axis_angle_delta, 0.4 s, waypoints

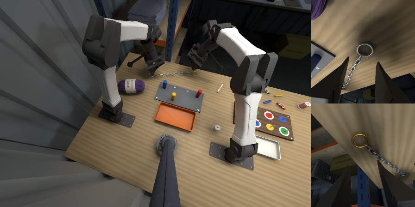R 499 -32 867, 11 42 -90, -98 18 -3, 55. L 393 223 850, 12 -27 -96, 84 54 -5, 55. Camera -100 21 1426, 43 15 -89, 33 -95 0

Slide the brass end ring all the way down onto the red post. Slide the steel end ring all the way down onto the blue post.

right position: -1.1 -1.6 -5.3; rotation: -0.79 0.53 0.29 7.1
left position: -0.3 -0.1 -2.8; rotation: -0.31 -0.94 -0.10 1.6
